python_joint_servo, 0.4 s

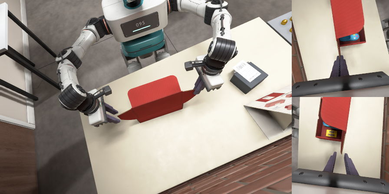R joints 109 27 -81 45 100 -110 -67, 587 -243 1022, 2 17 -98, 100 1 2, 32. L joints 109 15 -83 44 104 -106 -56, 586 132 1014, 0 -17 -98, -100 -1 1, 2. Torso joints 232. Base. Camera 846 -60 1673, -42 -4 -91, 27 95 -17
right.servo_j([1.906, 0.466, -1.419, 0.792, 1.743, -1.915, -1.166])
right.gripper.move(0.032)
left.servo_j([1.904, 0.262, -1.455, 0.763, 1.814, -1.851, -0.976])
left.gripper.move(0.002)
torso.move(0.232)
base.move(0.000, 0.000, 0.000)

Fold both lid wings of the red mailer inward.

right.servo_j([1.881, 0.483, -1.404, 0.886, 1.746, -1.879, -1.095])
right.gripper.move(0.000)
left.servo_j([1.902, 0.260, -1.456, 0.758, 1.814, -1.851, -0.981])
left.gripper.move(0.000)
